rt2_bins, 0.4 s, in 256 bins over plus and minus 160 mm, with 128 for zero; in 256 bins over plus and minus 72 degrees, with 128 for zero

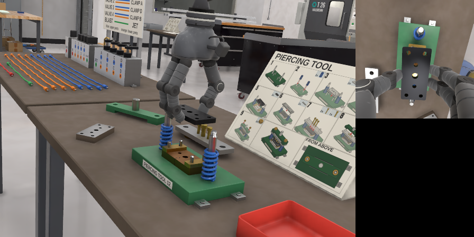R 802 -257 152, 0 1 -100, -98 -20 0, 50, tips 0 -36 176, 15 36 178, -15 36 178. Base. Camera 427 -1002 360, 41 87 -27, 91 -40 10

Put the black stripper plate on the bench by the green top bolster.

0 138 177 147 128 128 134 197 128 128 128 128 128 128 128 128 128 128 128 128
